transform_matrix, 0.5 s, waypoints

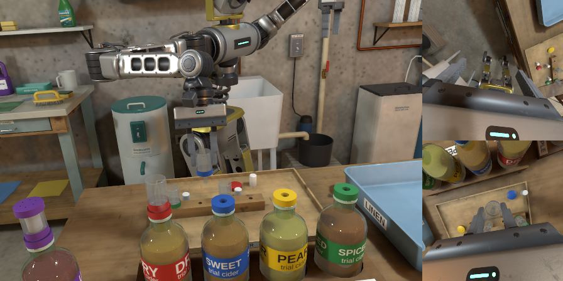R 319 -541 216, 19 -22 -96, -78 -63 -1, 35. L 382 128 427, 0 0 -100, 0 -100 0, 110. Base. Camera 717 -1050 529, -55 74 -38, 82 57 -5
right matrix: 0.600 -0.777 0.188 0.319 -0.744 -0.629 -0.224 -0.541 0.292 -0.005 -0.956 0.216; gripper: 0.035
left matrix: 1.000 0.000 0.000 0.382 0.000 -1.000 0.000 0.128 0.000 0.000 -1.000 0.427; gripper: 0.110
base: 0.000 0.000 0.000

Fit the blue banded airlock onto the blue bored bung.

right matrix: 0.644 -0.738 0.200 0.434 -0.705 -0.675 -0.219 -0.644 0.297 0.000 -0.955 0.293; gripper: 0.020
left matrix: 1.000 0.000 0.000 0.383 0.000 -1.000 0.000 0.128 0.000 0.000 -1.000 0.427
